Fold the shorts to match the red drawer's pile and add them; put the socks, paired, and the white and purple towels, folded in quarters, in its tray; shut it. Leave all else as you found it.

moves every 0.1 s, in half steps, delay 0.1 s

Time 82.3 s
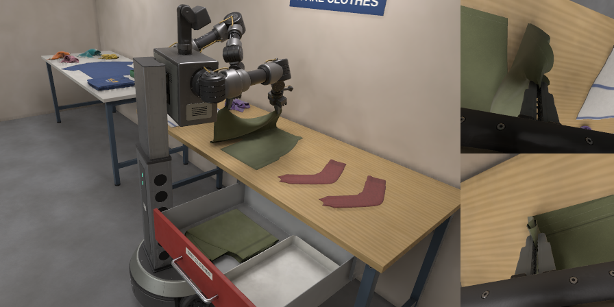C526 R571667737515590540561523424005e553587651 L497648692485597520439475575004e502548731

R516502486 L532502456502502492500
R517502484499500502500 L534500452503502490500
R520502483497500501500 L536500451501502489500
R518502487 L536500453500502491500
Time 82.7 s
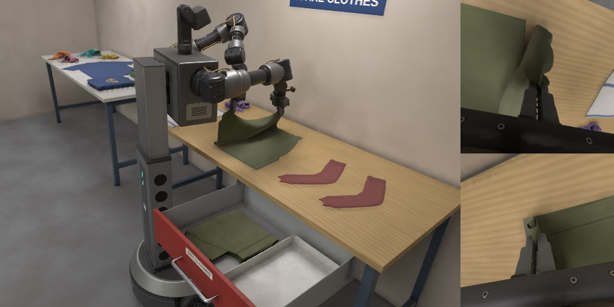C526 R574667735515591539561523424005e555587649 L504648683491597521439478576004e505548720

R511500492 L522500471
hold
hold
L498498499
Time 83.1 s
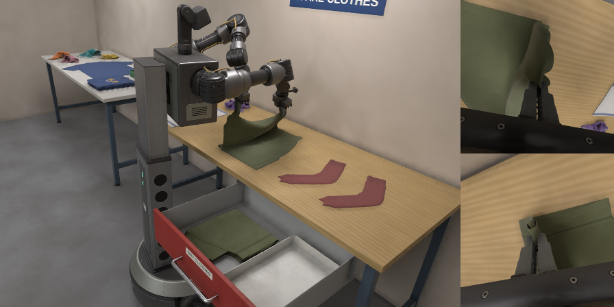C526 R576668732515591538561522424005e556587648 L509648676495598522438480576004e506549714

hold
hold
R501498498
L499500497
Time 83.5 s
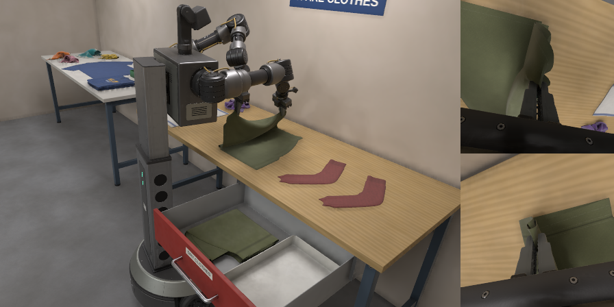C526 R576668733515591538561522424005e556587648 L509648676495598521438480576004e506549714

hold
hold
L500498500
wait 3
R506504492 L509510487496500498500
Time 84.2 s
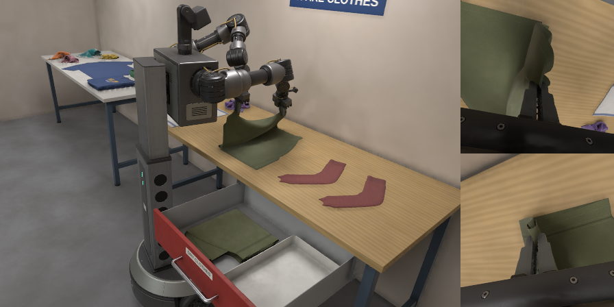C526 R576667733515591538561522424005e556587648 L509648676495598521438480576004e506549714

R514508487 L519520472491500495500e509514491
R518512482499500502500 L524526463488500496500e511520492
R515512483 L526526464487500495500
R515514485 L524526467487500495500
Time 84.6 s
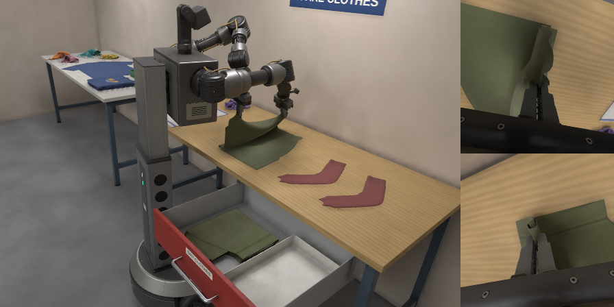C526 R579669730515591538561522424005e557588646 L512651671497599517438485577004e508551712

R514514487 L524526467487500495500
R514514487 L522528466487500495500
R513516484 L524530463487500495500
R512516486 L526530464488500496500
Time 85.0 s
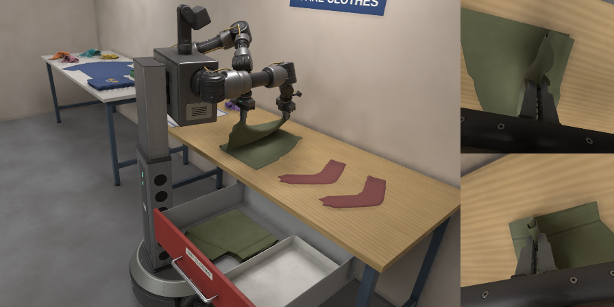C526 R582672727514592538561522424005e559589644 L517657664500600508437494578004e510557712

R514518487 L526532464489500494500
R513518489 L525532465489500494500
R513520489 L523534465489500494500
R511520488 L523536465489500494500
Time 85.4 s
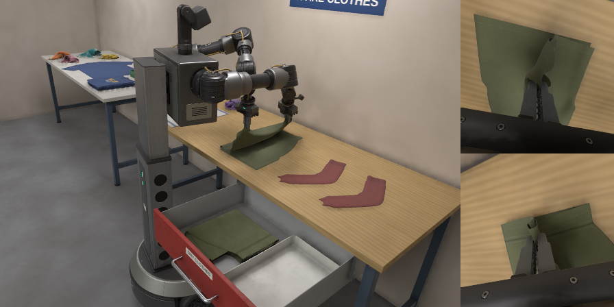C526 R584676724514592538561522424005e561592641 L522664657503600500437502578004e513564710

R511520488 L525536465490500493500
R512520490 L524536467490500493500
R511520492 L521536468489500494500e507530490
R509520491 L520536470489500494500e506532492
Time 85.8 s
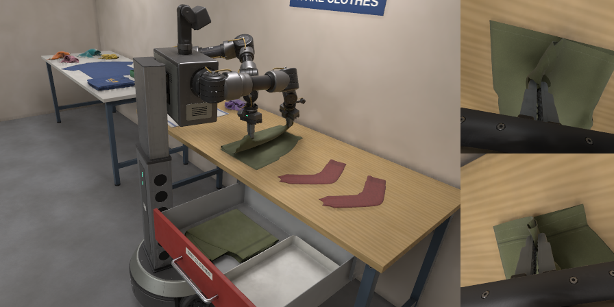C526 R587680722514592538561522424005e562595640 L527672650507600494437509577004e515572707

R506520492 L519534472490502493500e508548497
R508520493 L518536473492500494500e508558502
R507520495 L517536475492500494500e507566504
R507520495 L516536474492500494500e505568507
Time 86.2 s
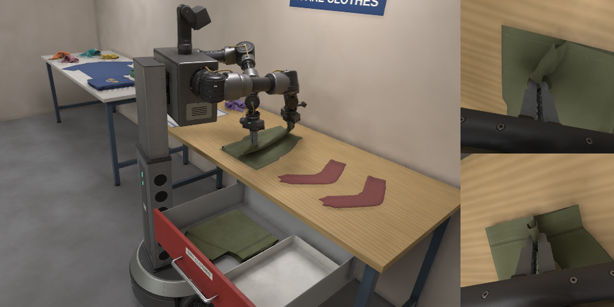C526 R588684720514592537561522424005e562597639 L532679644511599487438516577004e517581706

R507520495e499506497 L516536474492500494500e503568506
R505522496e499512502 L513538475492500494500e502566505
R504518497 L511534479492500494500e498556504
R503510499 L507520486493500496500e499526502
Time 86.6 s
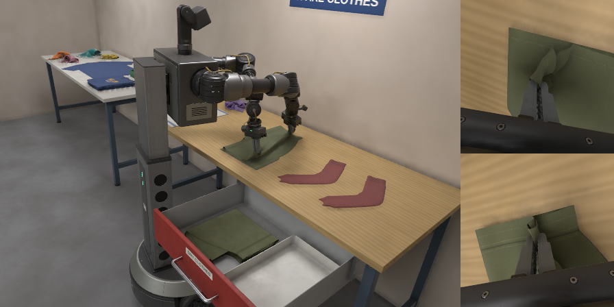C526 R590689719514592537561522424005e562600639 L535687639515597483439523576004e517595706

Le499510506
hold
hold
hold
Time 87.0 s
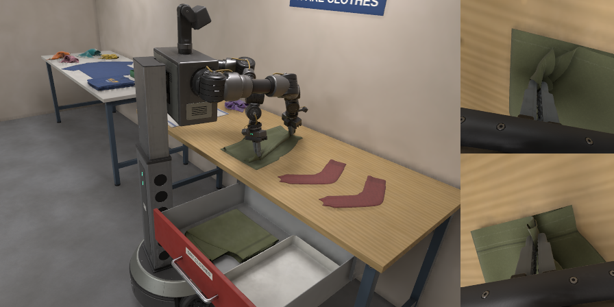C526 R590690718514592537561522424005e562601639 L536690637517597481439526575004e517598707

hold
R501500503500500500510 L497500496500500500510
R502498501500500500513 L497498496498500499512
R503498499 L498498495
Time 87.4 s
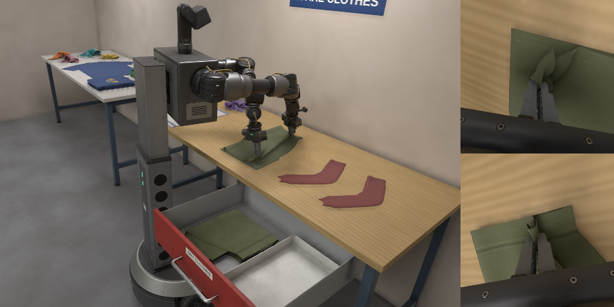C526 R590691718514592537561521424018e561601639 L536690637517597481439526575004e517599706

R502500496498500499509 L501498498497500501520
R503500495 L501500498
R503500495498500499500 L504500497498500499500
R507500490497500496500 L505500496497500496500
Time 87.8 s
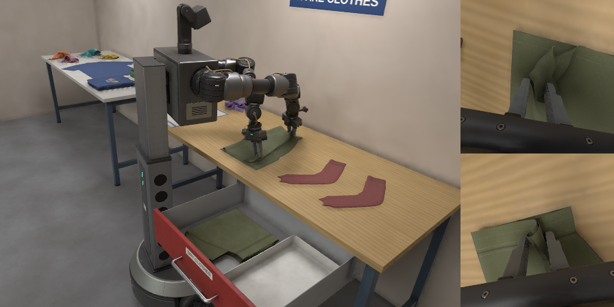C526 R591690718515592536561520424027e562601639 L536690637517596479439526575024e517599707

R509500487496500495503 L506498492496500495500
R515498481494500495500 L506498488496500495500
R519498476494500495500 L510498485493500496503
R524496472496500495500 L512496481494500495500
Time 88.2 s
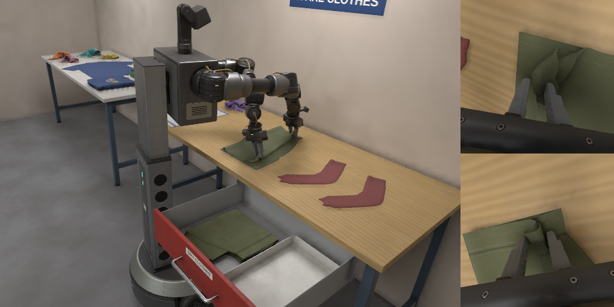C526 R593690714517593533562516423030e562600638 L538690635519595477440530574024e517600707

R526496468495500497503 L516496479494500495504
R529496466495500497500 L516496474494502495500
R529496466496500495500 L515496476496500495500
R519498476 L510498485497500496500
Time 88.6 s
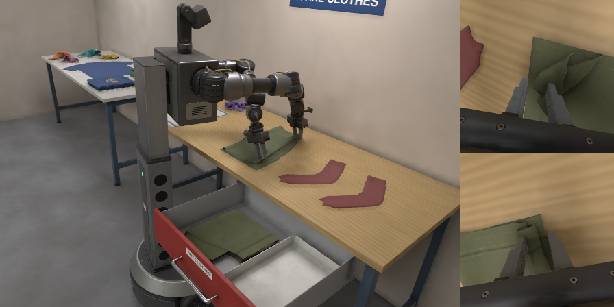C526 R599690708520593530562512423033e564598635 L541689630523593472441536573028e517601706

R507500490498500499500 L504498493498500499500
hold
hold
hold
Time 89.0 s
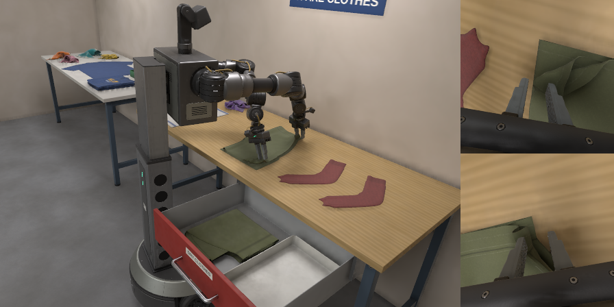C526 R600690706521593529562510423033e565598634 L542689629523593471442537572028e517601705

L500500500
L499502502
hold
hold
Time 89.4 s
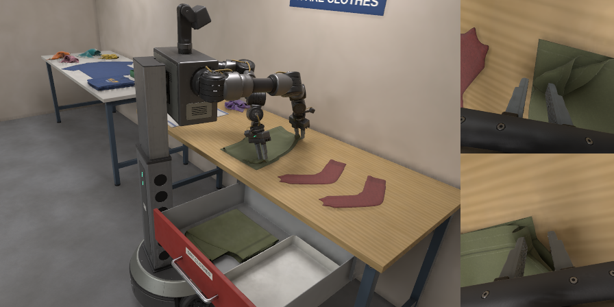C526 R600690706521593529562510423033e565598634 L542689629523593471442537572028e517601705

hold
L500500500
hold
R500486496498500499505 L499488502500498500505
R503464490 L495468506503496504500
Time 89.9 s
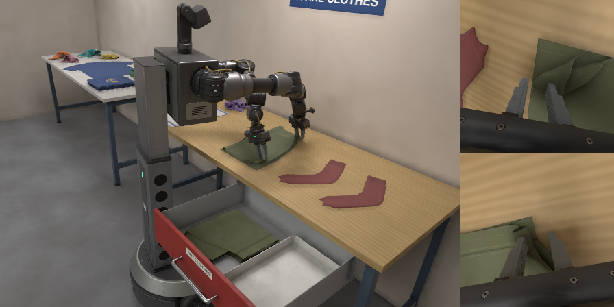C526 R600690706521594529562510423033e565598634 L542689629523593471441537572028e517601705

R504448484497500501511 L492454512503496506511
R502450479496500500500 L489454512503496506500
R504458475495506502504 L487460516503490506505
R503468472496518507500 L485470519504480509500
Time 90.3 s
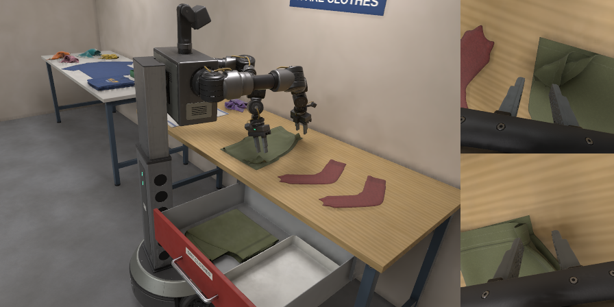C526 R601680702521594526562508422048e567591631 L540680631521594474438533571044e517596706

R501474471497528510505 L484476526504472509505
R500478466497530510500 L483478529504470509500
R499478463495530509504 L482478536504470509505
R495478461495530509500 L480478539504470509500
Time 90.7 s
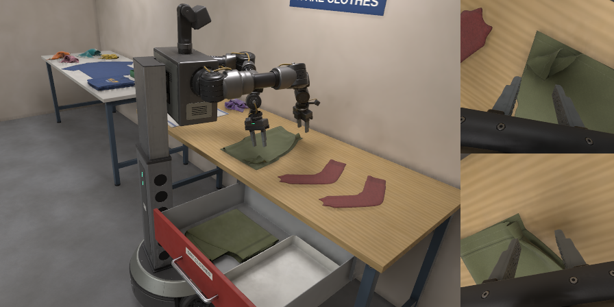C526 R601675695520596521546510412057e568587627 L537675637519596481423527558054e517592708

R493480458495532509504 L477480544503470508505e498478526
R492480455497532510500 L477482549503470508500e497472528
R491482452497530510505 L476484555503470511504e495468531
R490482450497530510500 L472484558503470511500e492456532
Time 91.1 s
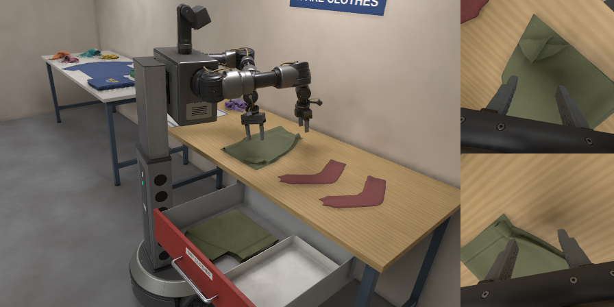C526 R600670687517597514524510403066e570584622 L532671646517598486411521540063e517587713

R486486448494530511504 L472484562503472511505e491458536
R484486444494530511500 L469484568504472509500e490468542
R483486442495530509505e509478462 L467486573504470509505e487468552
R482488439497530510500e507470456 L467488577503470511500e482460552
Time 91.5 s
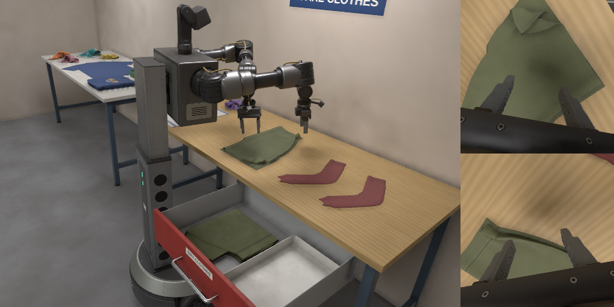C526 R597667675513599508502508400075e572582615 L526667660513599492403514521073e515579721

R479488435497530510504e506476454 L465490581503470511505e480466560
R479490433496532512500e507478452 L463490584503470511500e477478567
R478494430496532512504e505478451 L460492590504470509505e473488574
R476494429495530509500 L460494594504470509500e468492578
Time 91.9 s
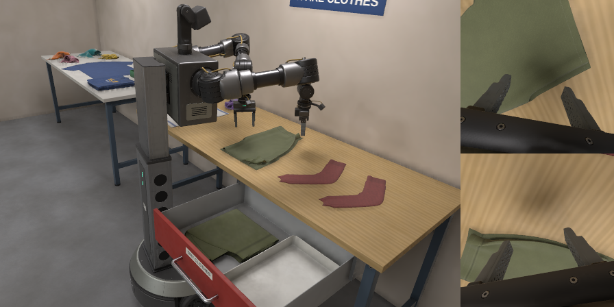C526 R593665662507600504479505402083e573577605 L519665677507600497400507499083e511573733

R473496425495530509505e504486439 L457496600502470510505e458488582
R474496424497530510500e500482439 L457496600502470510500e452470579
R479498437497524510500e499486450 L465498581503476508500e458470559
R487498469 L480500539
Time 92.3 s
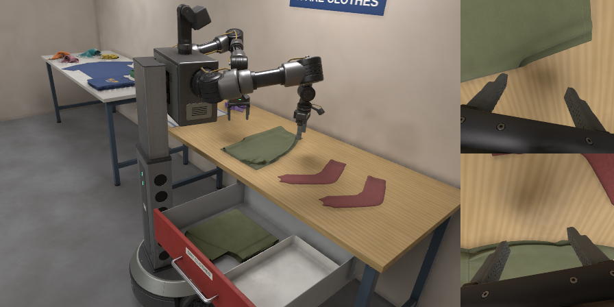C526 R588664646501600501458501409088e574573592 L511664697502600499403501478088e503569750

L494500511
hold
R502502501
hold
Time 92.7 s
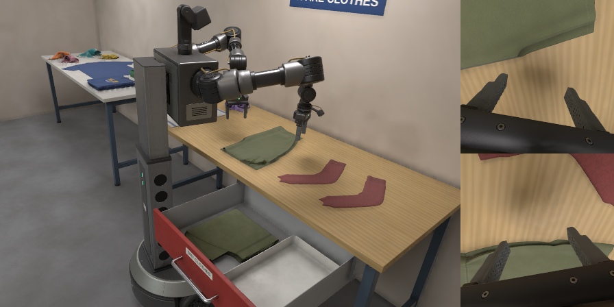C526 R587664644500600500456500410088e574572589 L509664700500600500403500475088e500568754

hold
R498500499
hold
hold
R499500502
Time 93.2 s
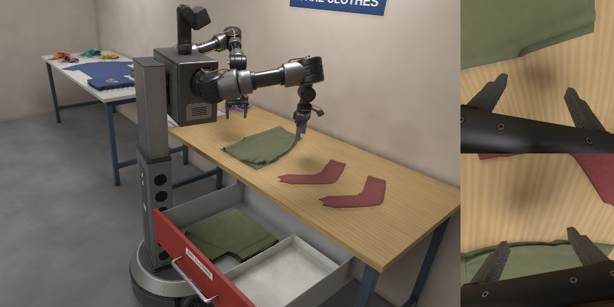C526 R587664644500600500456500410088e574572589 L509664700500600500403500475088e500568754

hold
R494502503500502500500
R461514518502510496500
R427528537505518494500
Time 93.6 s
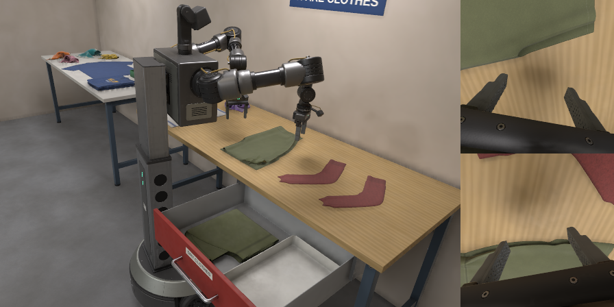C526 R585665645500600500454500411088e574572589 L509664700500600500403500475088e500568754

R412536544508522493500
R415536542509524496500
R423536536509524496500
R430536531507524495500e501522541
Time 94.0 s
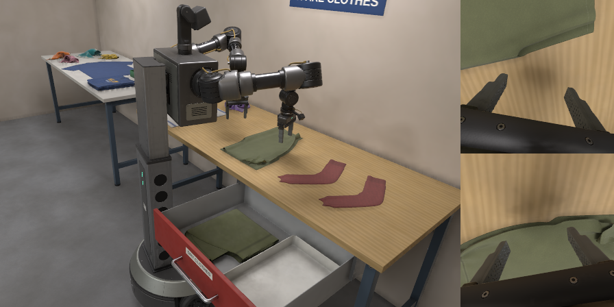C526 R568672653505600505441507420088e575578594 L509664700500600500403500475088e500568754

R439536522508524493500
R449534516508524493500
R459534506507524495500
R469534500507522495500
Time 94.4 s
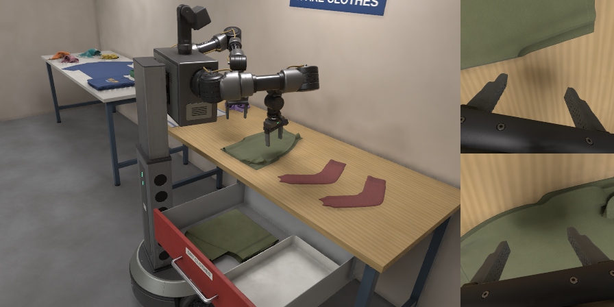C526 R556680658511599509429515432088e575583603 L509664700500600500403500475088e500568754

R478538491506514497500
R483540489
R486534488
R484526487
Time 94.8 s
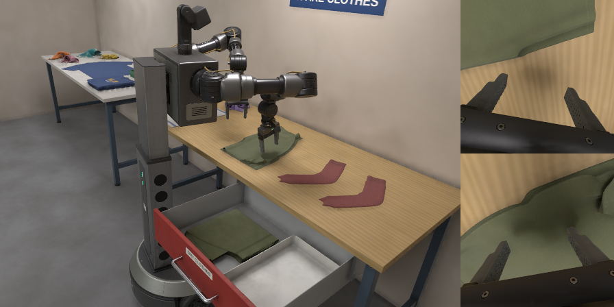C526 R552687656514598512423518438088e575591605 L509664700500600500403500475088e500568754

R485514481
R485506472
R487500464
R489498456
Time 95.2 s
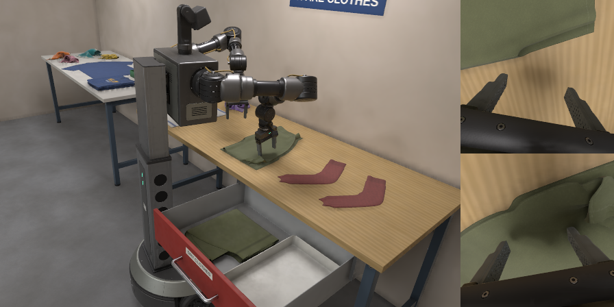C526 R549690652514598512423518438088e575594604 L509664700500600500403500475088e500568754

R493498449
R495500445
R494500447e503494459
R493500449e502494461
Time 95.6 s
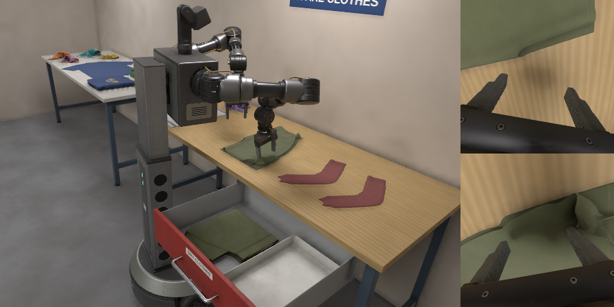C526 R547690641514598512423518438088e576595596 L509664700500600500403500475088e500568754

R494498450e502496456
R493498449e498504452
R493496449
R492496451
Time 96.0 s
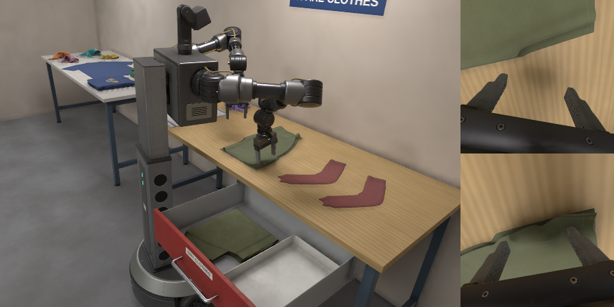C526 R546689631514598512424519438088e576594587 L509664700500600500403500475088e500568754

R496496460
R499492475497500501500
R507472504495500504500
R516450531494500508500
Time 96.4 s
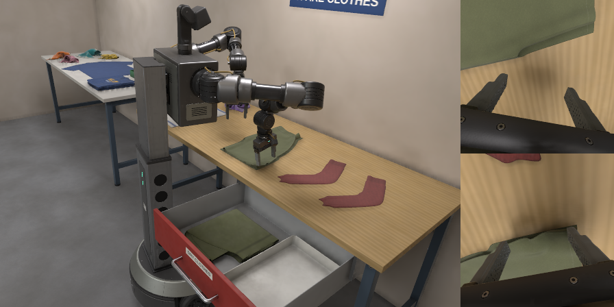C526 R545688624513599511423517438088e575594578 L509664700500600500403500475088e500568754

R529438553490500511500
R537440569490500511500
R537460571493500510500
R537480569495500506500e497476553
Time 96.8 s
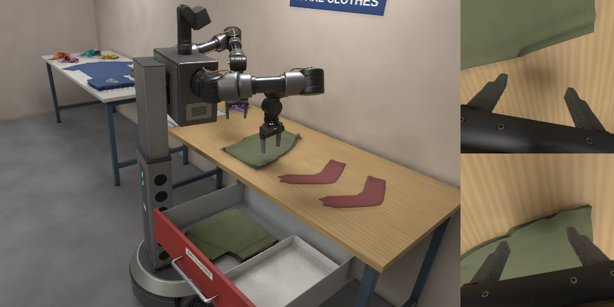C526 R551676635507600505422508437088e575582584 L509664700500600500403500475088e500568754

R537494569495500506500e498488555
R539496572497500505503e496494556
R539498577497500505500
R538496574495500504500
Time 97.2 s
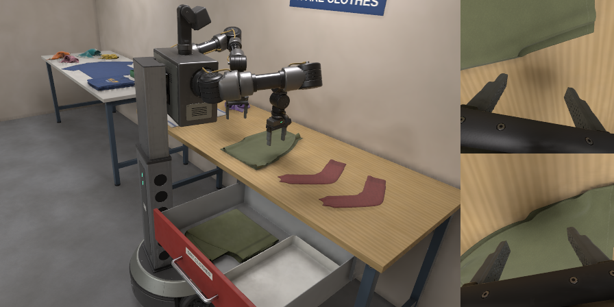C526 R559675650502600502422502437088e575579595 L509665700500600500403500475088e500568754

R523498546
hold
hold
hold
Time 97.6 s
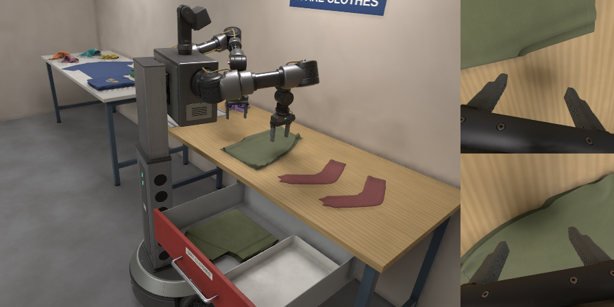C526 R564674658500600499422500437091e574579604 L509665700500600500403500475088e500568754

hold
R499500502
hold
hold
